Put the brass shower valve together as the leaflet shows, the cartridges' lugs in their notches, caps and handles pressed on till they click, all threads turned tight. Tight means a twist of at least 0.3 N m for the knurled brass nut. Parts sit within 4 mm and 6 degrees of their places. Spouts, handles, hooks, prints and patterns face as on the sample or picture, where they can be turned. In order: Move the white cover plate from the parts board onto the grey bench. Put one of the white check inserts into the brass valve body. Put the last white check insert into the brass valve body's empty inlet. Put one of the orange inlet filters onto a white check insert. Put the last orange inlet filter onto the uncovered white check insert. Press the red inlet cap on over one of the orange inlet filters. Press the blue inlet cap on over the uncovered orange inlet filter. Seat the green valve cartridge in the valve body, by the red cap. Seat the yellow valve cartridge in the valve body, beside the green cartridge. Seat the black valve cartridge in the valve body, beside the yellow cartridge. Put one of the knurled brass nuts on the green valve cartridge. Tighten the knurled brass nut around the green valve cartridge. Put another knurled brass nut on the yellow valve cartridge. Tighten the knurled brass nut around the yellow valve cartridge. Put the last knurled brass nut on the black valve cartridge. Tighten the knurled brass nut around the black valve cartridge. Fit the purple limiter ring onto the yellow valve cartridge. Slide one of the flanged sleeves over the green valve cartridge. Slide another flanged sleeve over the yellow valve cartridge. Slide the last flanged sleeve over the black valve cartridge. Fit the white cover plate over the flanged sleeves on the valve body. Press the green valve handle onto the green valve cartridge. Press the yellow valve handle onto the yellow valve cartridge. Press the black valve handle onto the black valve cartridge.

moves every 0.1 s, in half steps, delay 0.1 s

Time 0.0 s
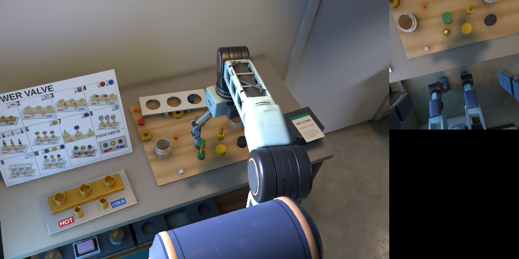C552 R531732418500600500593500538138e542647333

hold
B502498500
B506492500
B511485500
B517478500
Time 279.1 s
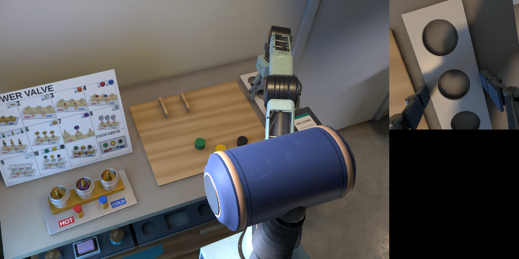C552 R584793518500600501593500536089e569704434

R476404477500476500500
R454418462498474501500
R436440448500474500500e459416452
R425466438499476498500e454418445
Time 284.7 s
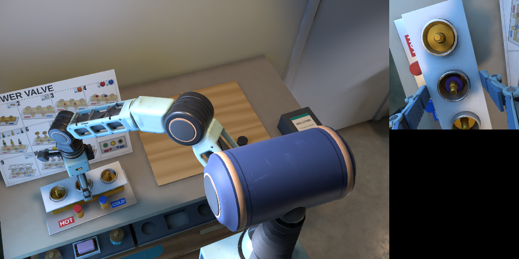C552 R428780404500600500459500591089e506674383

hold
hold
R500500500500500500512
hold
hold
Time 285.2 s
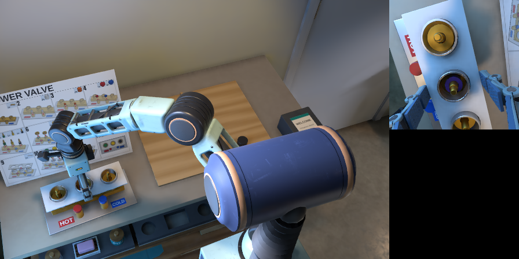C552 R428780404500600500459500591091e506674383

hold
R500492500
R502478499
R510456504
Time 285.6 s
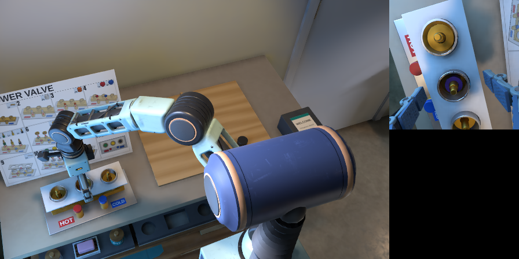C552 R428780404500600500459500591101e506674383

R526434515
R548434528
R572454540
R584478548500500500460
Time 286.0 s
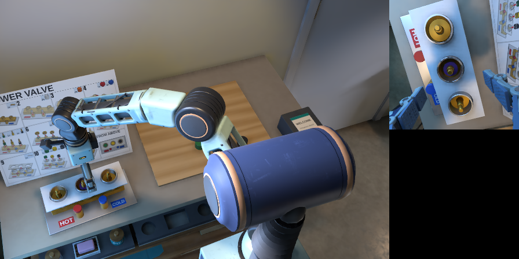C552 R434768407499600500459499591101e513667382

R591488554499500498460
R593494553499500498460
R590498552499500498463
R592500551
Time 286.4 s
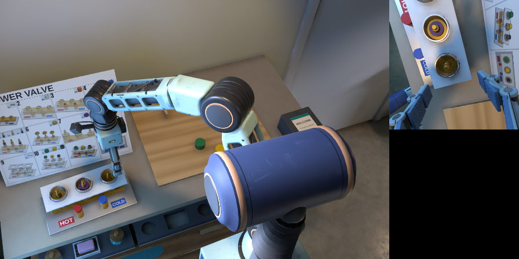C552 R453764418499600500459499591077e526660382

R590502552
R589506550
R590510552
R589516550
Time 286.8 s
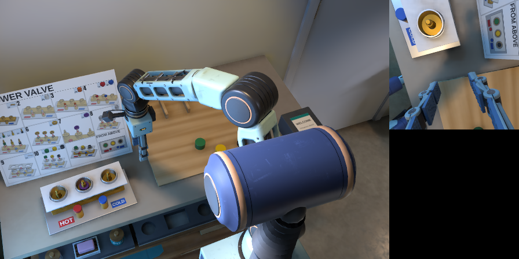C552 R473765429499600500459500591053e537656382

R589518550
R592522551
R588524551
R585528550
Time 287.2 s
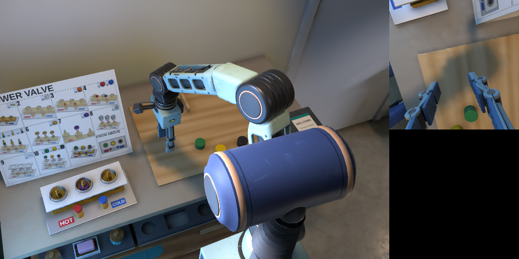C552 R493769440499600500459500591053e544654384

R587528549e515504516
R586532547
R579536546502498499500
R559536534
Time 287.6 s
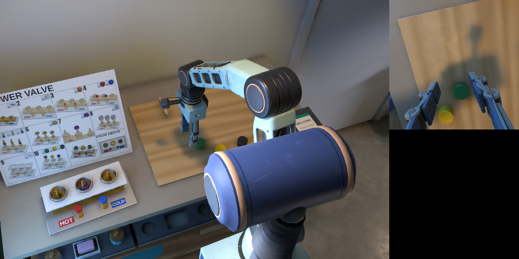C552 R512775450499600500459500591053e548655388

R531536518
R509526505
R502512499
hold
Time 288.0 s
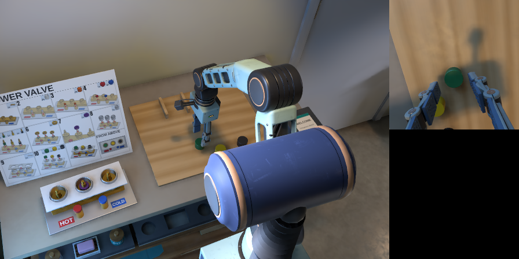C552 R520782455500600500458500591053e550658393

hold
hold
R500510500
R500522500
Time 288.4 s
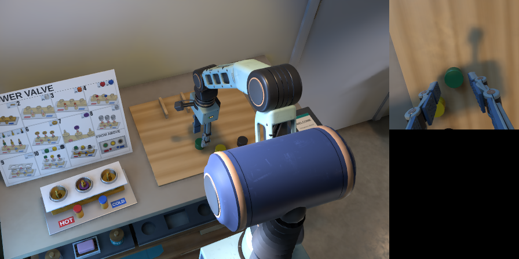C552 R520783455500600500458500591053e550658393

R500530500
R500530500
R500524500
R501514502
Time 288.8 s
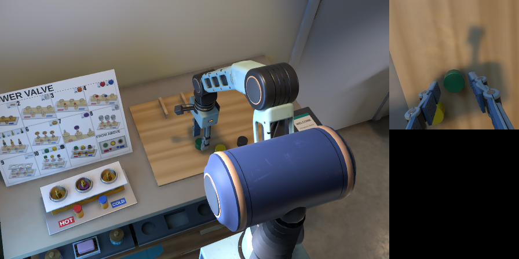C552 R520788455500600500458500591053e549660396

R500506500
hold
hold
R500500500500500500472
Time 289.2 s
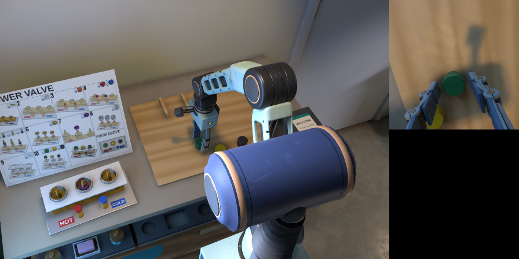C552 R520790455500600500458500591053e548660397

hold
hold
hold
hold
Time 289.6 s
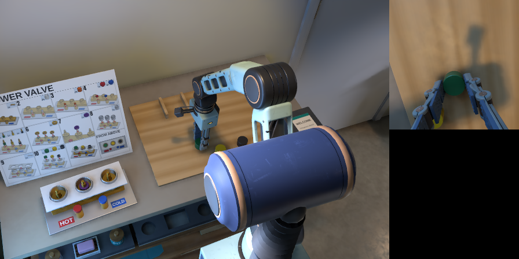C552 R520790455500600500458500591036e548660397

hold
hold
hold
R500484500
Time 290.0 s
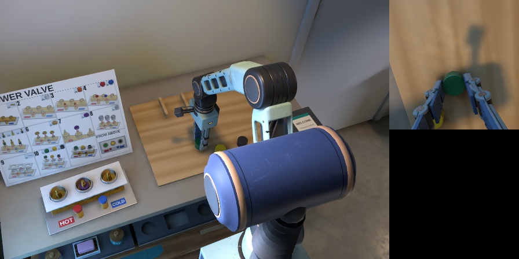C552 R520790455500600500458500591036e548660397

R497466499
R491438495
R481418490
R459414480
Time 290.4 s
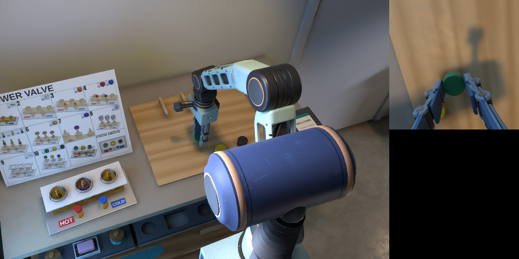C552 R519781454500600501458499591036e549658393

R439430467
R420452457
R411470452
R409480451
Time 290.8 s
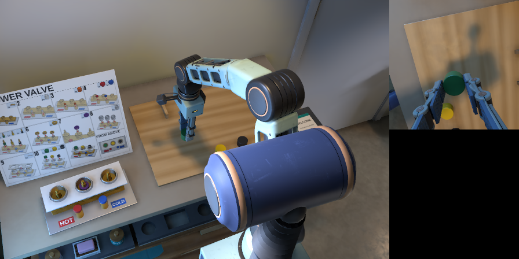C552 R505767447500600501458499591036e548653384

R409484451
R411488450
R409488451
R409488451
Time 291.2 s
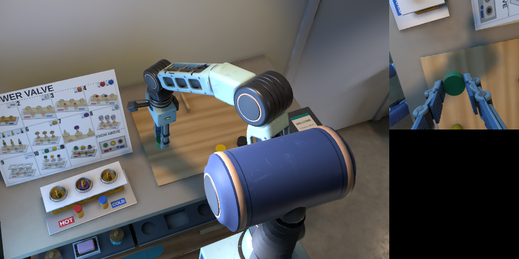C552 R485764436500600501458500591036e542654382

R406488450
R406492450
R406494450
R408496449
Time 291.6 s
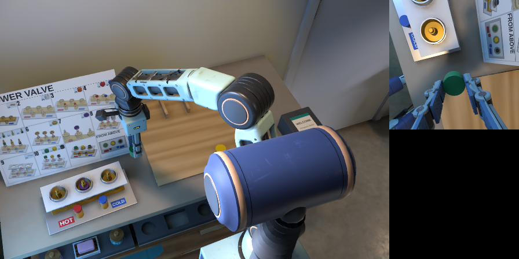C552 R465761425500600501458500591036e534656382

R405496448
R406498450
R407498451
R408500449
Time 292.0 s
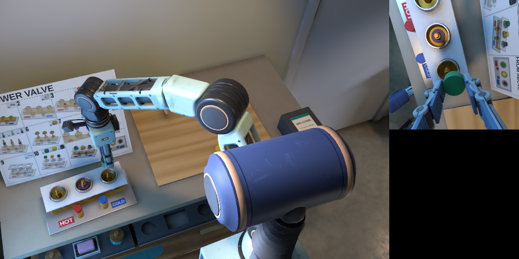C552 R444761414501600500458500591036e522662382

R408502449
R407504451
R406504450
R411508452
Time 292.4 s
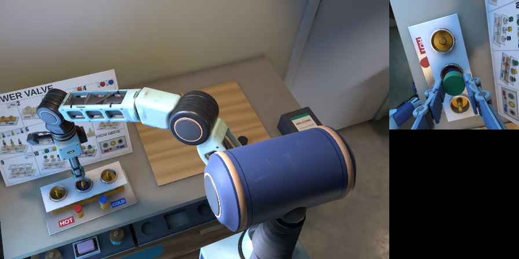C552 R424761403501600500458500591036e508671381

R419514455
R450524473
R481528490
R497518499
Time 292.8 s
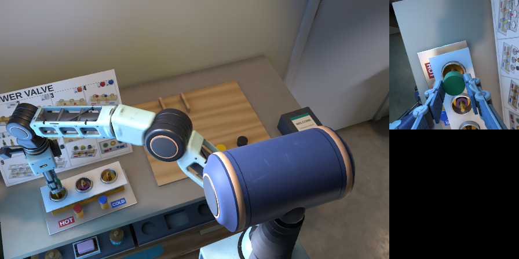C552 R410765395501600501458500591036e495682378

hold
R500500500
hold
hold
R502502499
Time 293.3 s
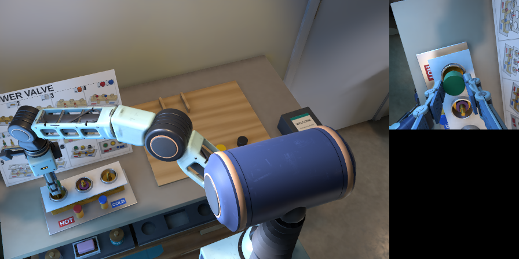C552 R410766396500600500458500591036e495683378

R502504499
R500504500
R500506500
R500508500
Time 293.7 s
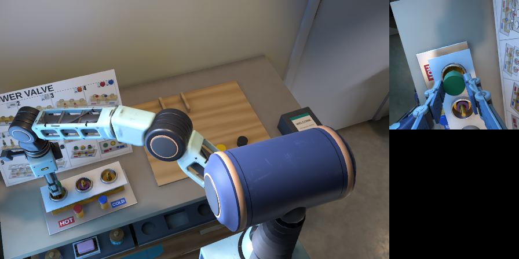C552 R410767395500600500458500591036e495683378

R500508500
R500506500
R500508500
R500510500
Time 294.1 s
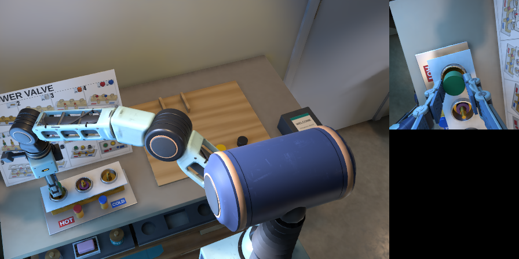C552 R410769395500600500458500591036e495683379

R500510500
R500510500
R500512500
R500512500
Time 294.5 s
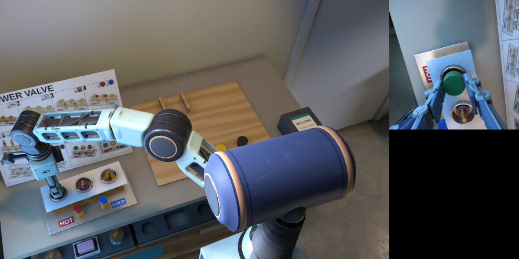C552 R410771395500600500458500591036e494683379

R500516500
R500522500
R500526500
R500530500
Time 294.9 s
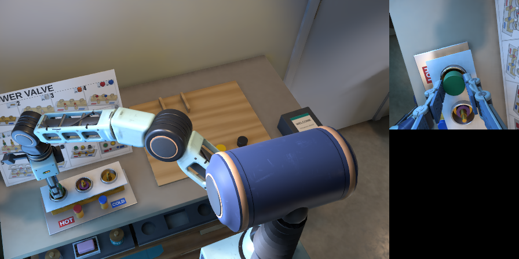C552 R410771395499600501458499591036e494683379

R500536500
R500540500
R500546500
R500550500
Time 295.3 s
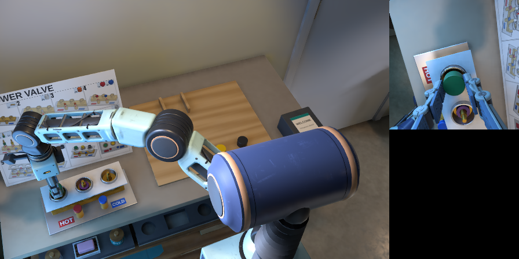C552 R410771395498600501458499591036e494684379

R494504502499500498500
R496504502
hold
hold
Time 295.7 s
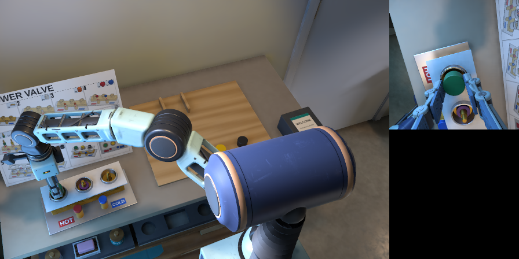C552 R410771395500600500458500591036e494683379

hold
hold
R500502500500500500500
R500500500
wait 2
R500500500500500500513
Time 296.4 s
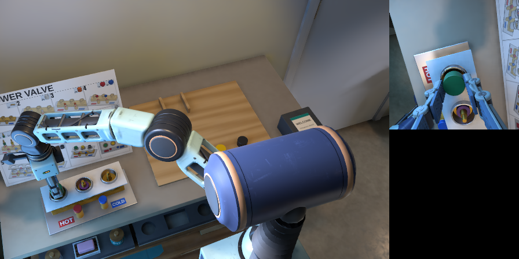C552 R410771395500600500458500591036e494683379

hold
hold
hold
R500492500500500500505
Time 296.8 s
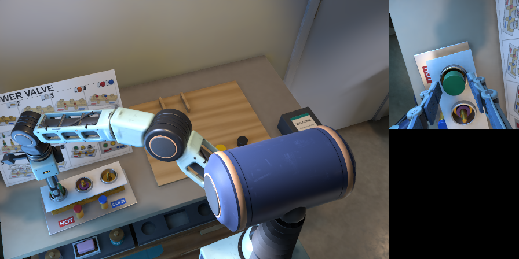C552 R410771395500600500458500591049e494683379

R503476501
R521462509
R552458522
R580466532
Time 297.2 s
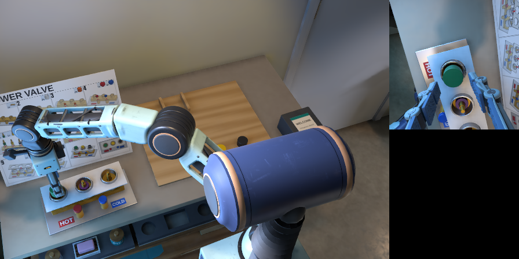C552 R413766397500600501458499591054e497681379

R596480539
R601492541
R602496543
R602496543
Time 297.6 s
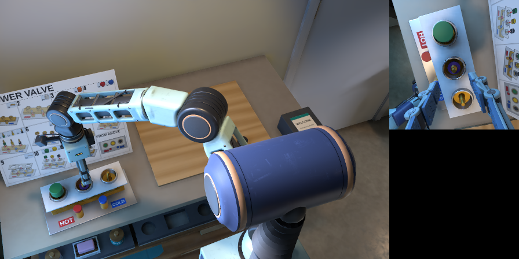C552 R434762405499600501458499591054e512667381

R601496541
R601498541
R602500543
R600504544
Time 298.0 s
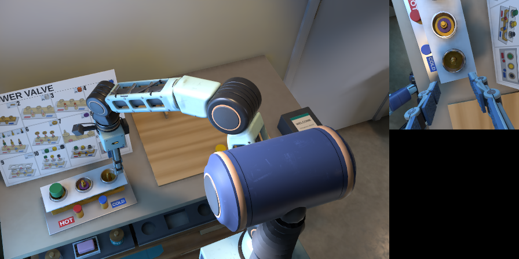C552 R456761414499600500458499591054e528658380

R599506542
R601508541
R602510543
R602514543
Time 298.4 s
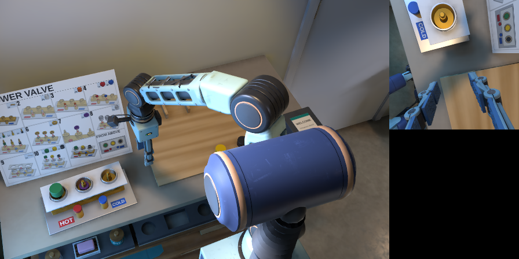C552 R478763423499600500458499591054e540653377

R602516543
R599518542
R598522540
R599524542
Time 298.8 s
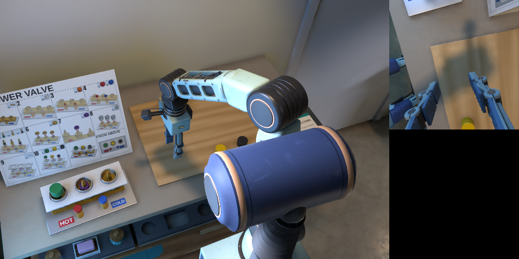C552 R499766432499600500458499591054e548650375

R601526541
R596524541
R596524541
R594528540
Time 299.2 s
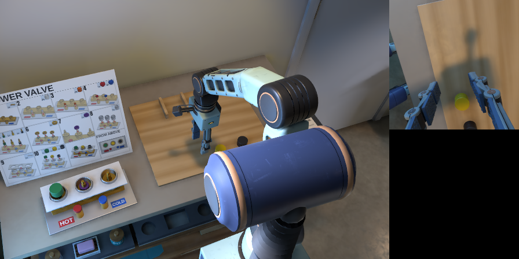C552 R521772441499600500458500591054e553650377

R590538537
R567542527
R533542512
R510530503501502497500
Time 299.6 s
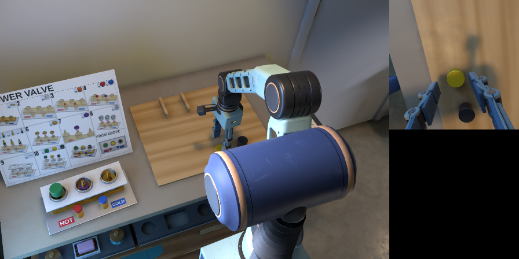C552 R538780448499600500458500591054e557652383

R500512500
R498502501
hold
hold
R498510501
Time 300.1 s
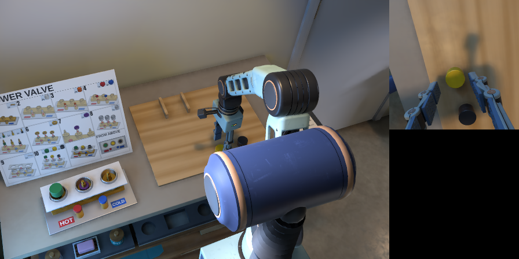C552 R538783448500600500459500591054e556653386

R498520501
R498528501
R499530503
R500524500
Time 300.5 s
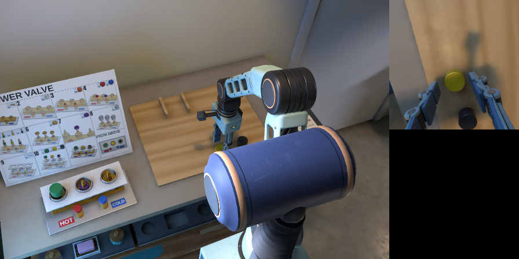C552 R538787448500600500459500591054e556655388

R500516500
hold
hold
R500500500500498500472
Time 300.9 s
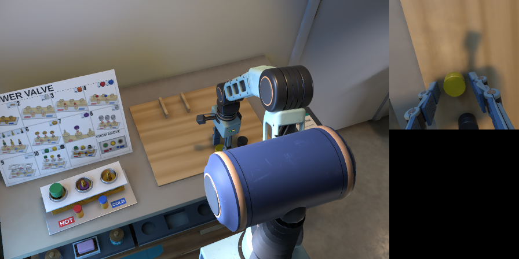C552 R538790448500600500459500591054e555656391

hold
R500500500500500500500
hold
hold
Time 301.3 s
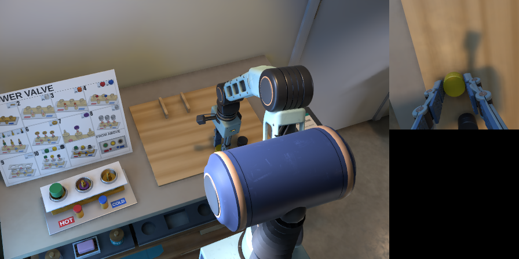C552 R538790448500600500458500591036e555656391

hold
hold
hold
R500486500
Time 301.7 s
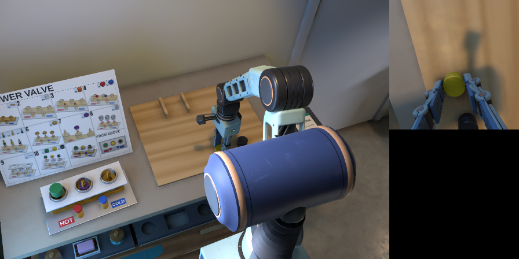C552 R538790448500600500459500591035e555656391

R495468498
R471452488
R446446479
R425450470
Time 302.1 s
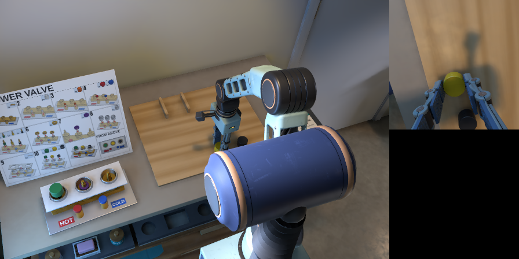C552 R535784447500600500459500591035e555654387

R414456464
R409462461
R410464463
R407464462
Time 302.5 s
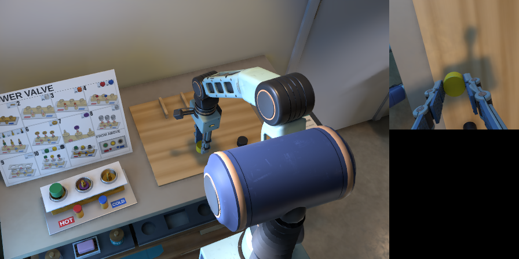C552 R518774440501600501459500591035e551651379

R410464463
R407466462
R407472462
R404476461
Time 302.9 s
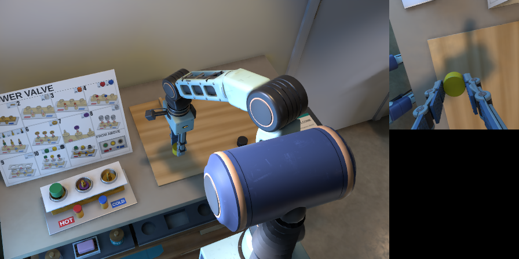C552 R498767432501600501459500591035e547651376

R404480461
R404484461
R404486461
R404490461
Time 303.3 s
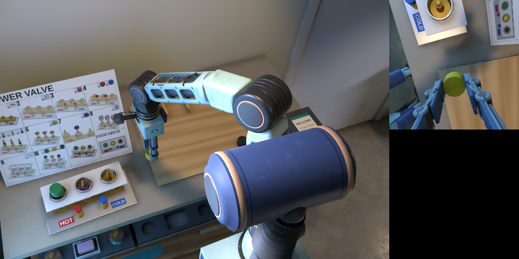C552 R477762423501600500459500591035e540653377

R404494461
R404500461
R404502459
R402502460
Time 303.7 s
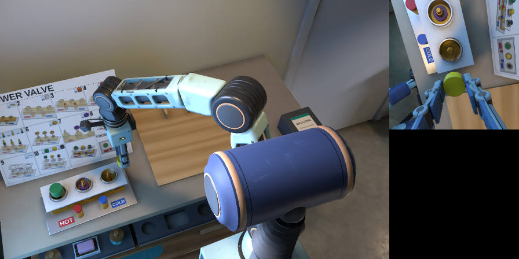C552 R456760415501600500459500591035e529658380

R404504459
R409508461
R420514468
R446524479
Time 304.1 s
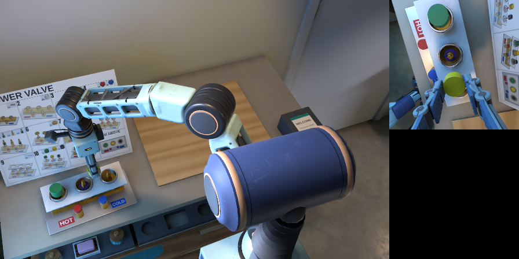C552 R435761406501600500459500591035e514666382

R477530492
R497518499
R503506501
hold
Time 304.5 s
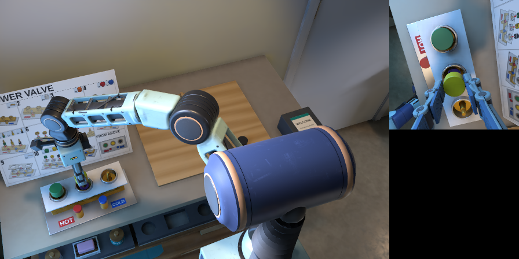C552 R428766403501600500459500591035e508671382

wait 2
R500500500
R499502498
R499506498
R500508500
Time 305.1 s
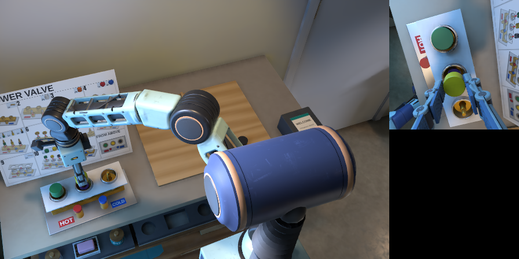C552 R428767403500600500459500591035e509671382

R500508500
R500506500
R500506500
R500508500
